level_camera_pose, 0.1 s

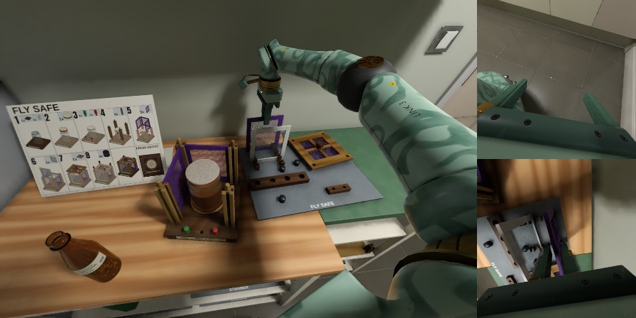R 101 368 590, 0 100 0, -18 0 98, 20. L -223 883 -388, 32 71 -63, -93 13 -34, 110. Base. Head -27 44. Camera 1350, 0 70 72, 100 0 0
R525592397500600500482500598020 L444721153532571437407513466110 B500500500 E500500

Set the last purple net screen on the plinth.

R525592398500600500482500598020
